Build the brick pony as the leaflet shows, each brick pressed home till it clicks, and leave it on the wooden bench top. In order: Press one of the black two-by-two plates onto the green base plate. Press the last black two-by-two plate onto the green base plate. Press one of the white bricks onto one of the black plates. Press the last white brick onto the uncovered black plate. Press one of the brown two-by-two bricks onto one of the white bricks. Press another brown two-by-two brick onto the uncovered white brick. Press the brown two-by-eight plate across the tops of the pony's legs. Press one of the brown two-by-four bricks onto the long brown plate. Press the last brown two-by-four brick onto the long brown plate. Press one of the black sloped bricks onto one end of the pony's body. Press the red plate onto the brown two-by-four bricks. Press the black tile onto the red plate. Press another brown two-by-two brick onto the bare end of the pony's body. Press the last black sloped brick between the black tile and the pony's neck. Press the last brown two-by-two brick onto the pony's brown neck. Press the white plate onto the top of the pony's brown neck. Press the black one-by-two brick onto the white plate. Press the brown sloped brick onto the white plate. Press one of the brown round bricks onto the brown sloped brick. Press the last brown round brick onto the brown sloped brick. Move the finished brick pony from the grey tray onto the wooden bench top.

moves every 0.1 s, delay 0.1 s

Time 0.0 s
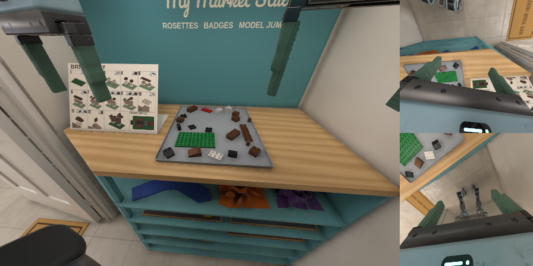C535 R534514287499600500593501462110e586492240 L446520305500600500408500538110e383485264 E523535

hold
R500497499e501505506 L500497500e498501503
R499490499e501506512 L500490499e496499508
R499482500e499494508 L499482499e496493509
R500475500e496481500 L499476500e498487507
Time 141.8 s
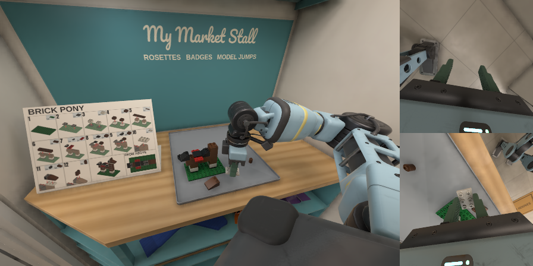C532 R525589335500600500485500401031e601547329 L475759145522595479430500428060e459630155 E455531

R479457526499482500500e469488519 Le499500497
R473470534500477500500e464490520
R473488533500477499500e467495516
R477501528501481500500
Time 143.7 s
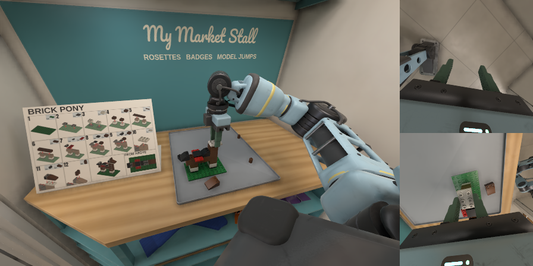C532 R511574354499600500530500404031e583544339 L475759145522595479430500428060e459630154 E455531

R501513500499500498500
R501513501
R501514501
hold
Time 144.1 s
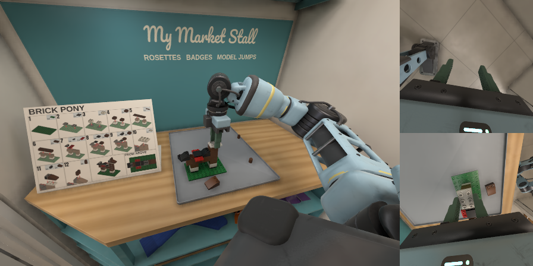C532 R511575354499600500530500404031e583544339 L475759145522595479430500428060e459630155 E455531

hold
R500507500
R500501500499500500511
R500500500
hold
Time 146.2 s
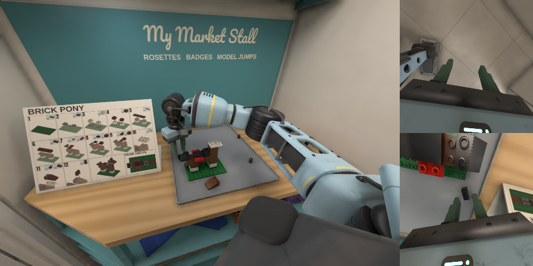C532 R473594363501600500425500434029e547549345 L475759145522595479430500429060e459630155 E455531

R500503500
hold
hold
hold
R501510502
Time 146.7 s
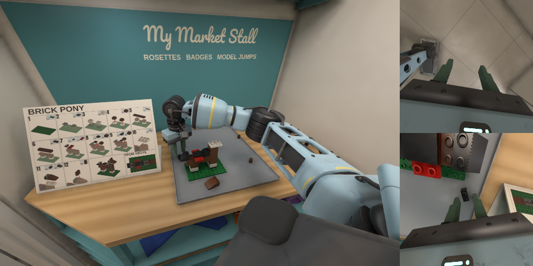C532 R473595363500600500424500434029e548550345 L475759145522595479430500429060e459630155 E455531

R502519503
R502520503
R500513501
R500506500
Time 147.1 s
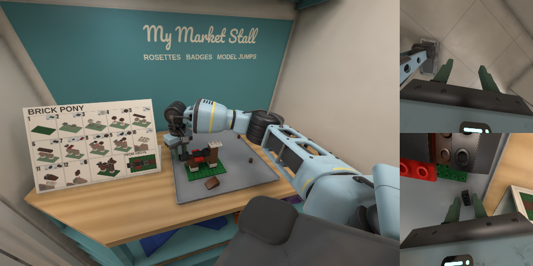C532 R474602364500600500424500435029e548552345 L475759145522595479430500428060e459630155 E455531

hold
hold
R500500500500500500471
hold
hold
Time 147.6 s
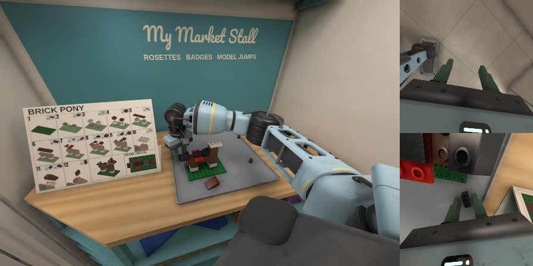C532 R474603364500600500424500434023e548553345 L475759145522595479430500428060e459630155 E455531

hold
hold
hold
R500488499
R502474499
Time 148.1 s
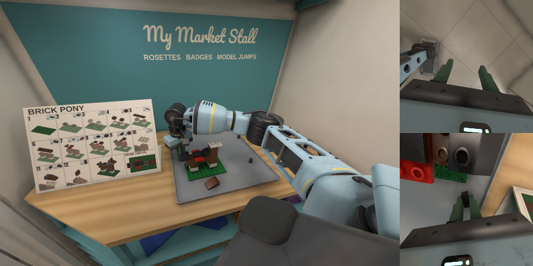C532 R474602364500600500424500435014e549553345 L475759145522595479430500429060e459630155 E455531

R508459497500503500500
R516451494500506500500e512478501
R527448490500510500500e523477499
R537452487499514500500
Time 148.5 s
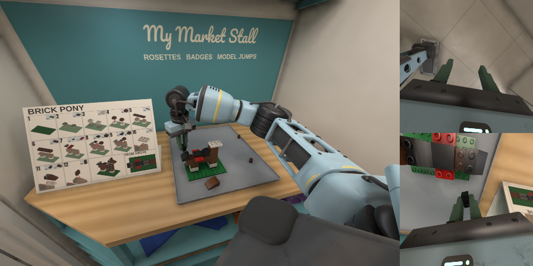C532 R479584362500600500421500439014e552546345 L475759145522595479430500429060e459630154 E455531

R545460484499517500500
R550470483499518500500
R546482484499517500500
R538493486499514500500
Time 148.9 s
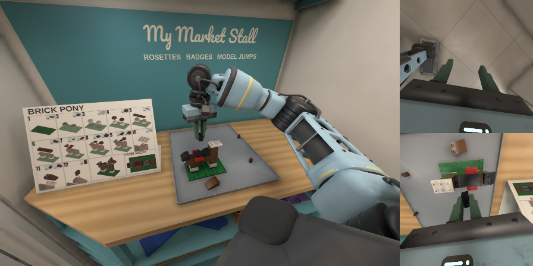C532 R498568355499600500408499460014e568541343 L475759145522595479430500428060e459630154 E455531

R523504491499509499500
R510509496
R502507499500501500500
R500503500
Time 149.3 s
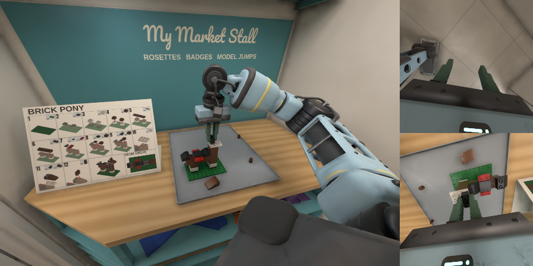C532 R507570352499600499404499471014e578542340 L475759145522595479430500428060e459630154 E455531

hold
hold
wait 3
R500501501
R500502501
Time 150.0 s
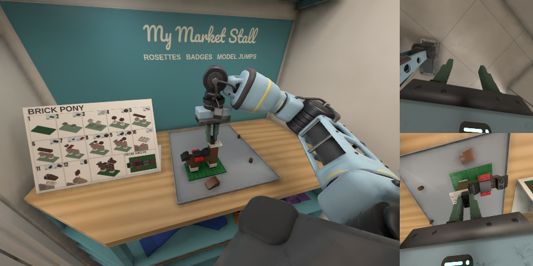C532 R507570352499600499404499471014e579542340 L475759145522595479430500428060e459630154 E455531

R500503501
R500504500
R500506500
R500507500
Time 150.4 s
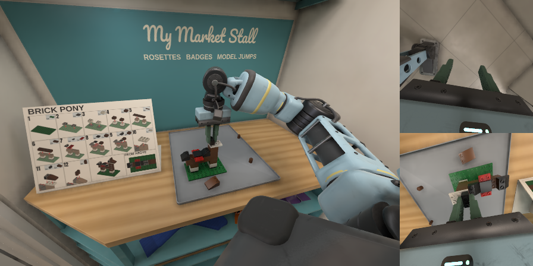C532 R507571353499600499404499471014e579543340 L475759145522595479430500429060e459630154 E455531

R500507501499500499500
R501508501
hold
hold
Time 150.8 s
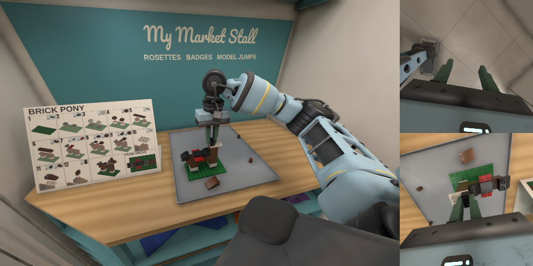C532 R507572353499600499404499471014e579543341 L475759145522595479430500428060e459630155 E455531

R500504501500500500500
R500500501500500500511
hold
R500499500
hold
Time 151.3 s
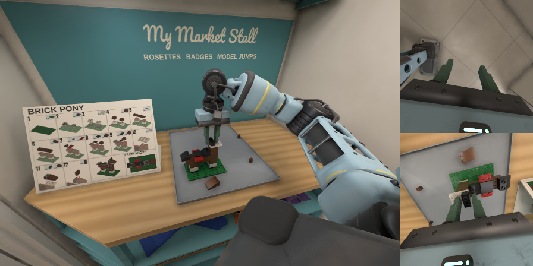C532 R507572353499600499404499471025e579543340 L475759145522595479430500429060e459630154 E455531

hold
hold
R500488500500501500500
R500475498500504500500
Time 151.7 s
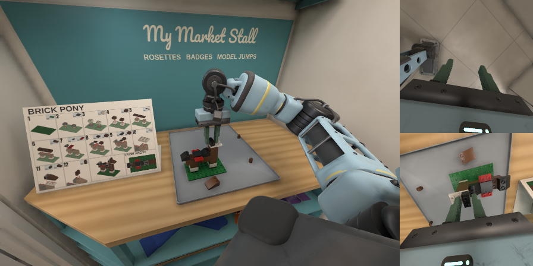C532 R507572353499600499404499471025e579543340 L475759145522595479430500429060e459630154 E455531

R501467491500517500500e496485500
R502468483501531500516e500478497
R503487477501543500500e509477493
R504510473500549500500e516483491
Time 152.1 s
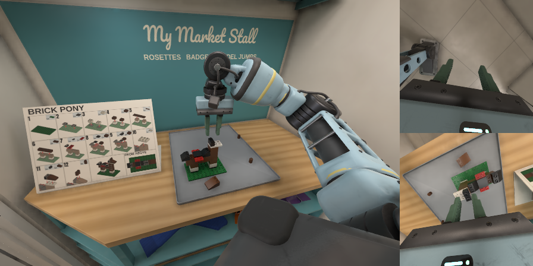C532 R507560349499600500400499495026e578537340 L475759145522595479430500428060e459630155 E455531

R505528473500551500500e517497493
R505538474500550500500e514506495
R504547477499544500500
R503552482500535500500
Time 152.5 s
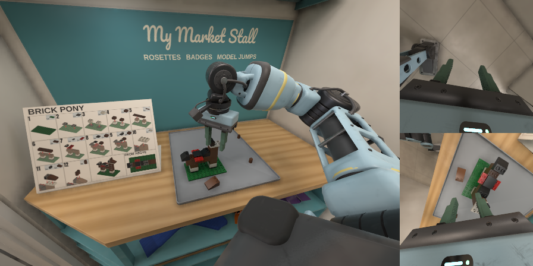C532 R509570338500600501422499563041e584534337 L475759145522595479430500428060e459630154 E455531

R503550488500523500500
R501542493500513500500
R501530497
R500518499500502500500
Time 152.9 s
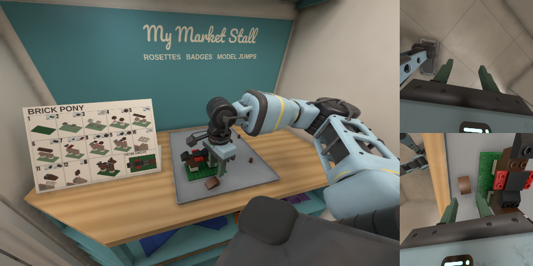C532 R510590332500600500451500587041e587540337 L475759145522595479430500429060e459630154 E455531

R500508500
R500503500
hold
hold
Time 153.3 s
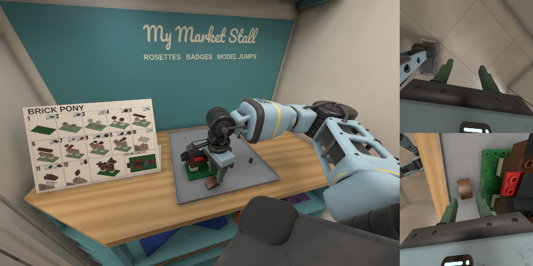C532 R511595332500600500453500588041e587542337 L475759145522595479430500429060e459630154 E455531

hold
R499508500
R498516500500501500500
R499516499
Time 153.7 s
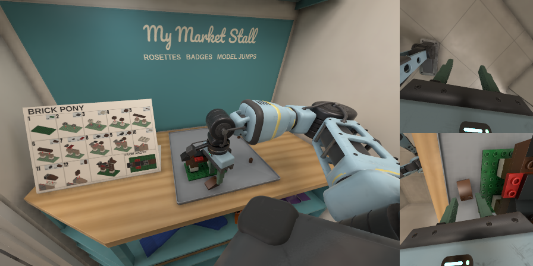C532 R510598332500600500453500588041e587542337 L475759145522595479430500429060e459630154 E455531

R500511500
hold
hold
R500500500
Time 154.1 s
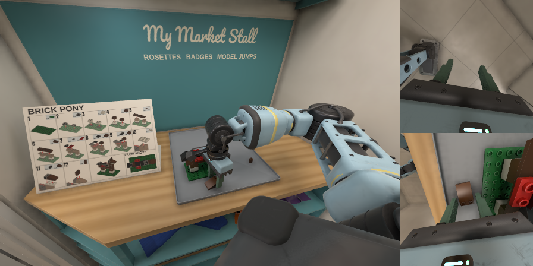C532 R510602332500600500454500589041e587544337 L475759145522595479430500428060e459630154 E455531

R500500500500500500460
hold
hold
hold
hold
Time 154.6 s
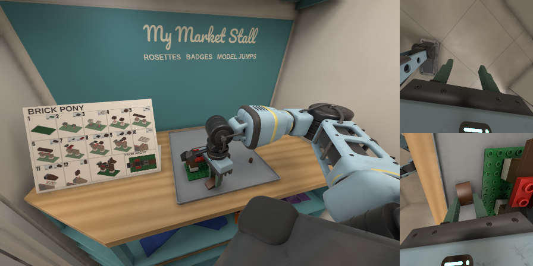C532 R510602332500600500454500589030e587544337 L475759145522595479430500428060e459630154 E455531

hold
R500489500
R500476501500497500500
R500462503500488500500
R500452506499478500500
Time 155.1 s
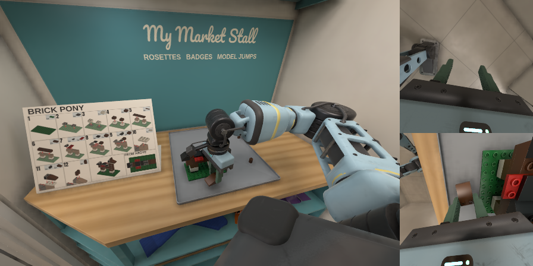C532 R510595332500600500450500587030e587543337 L475759145522595479430500428060e459630154 E455531

R500451509499466500500
R501456512500457499500e496486500
R502463513500452499500e497487500
R502470513500451500500
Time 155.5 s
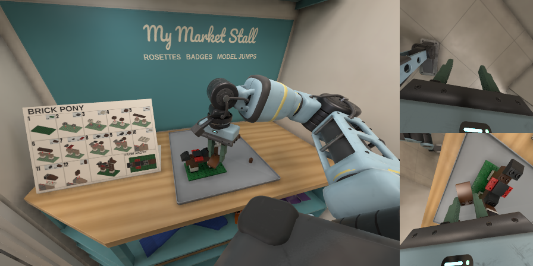C532 R511575336500600500413500549030e586537337 L475759145522595479430500428060e459630154 E455531

R502477514500450500500
R502481514500450499500
R501484513500450499500
R501486513500450500500
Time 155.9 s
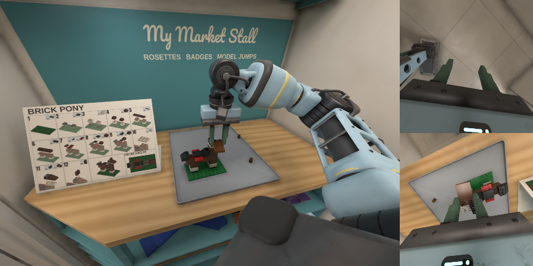C532 R511565342500600500403500477030e584535337 L475759145522595479430500429060e459630154 E455531

R502487513500450500500e498496500
R502489513499450500500e497495500
R501491513500451500500e497498501
R501495513500451500500e497500501
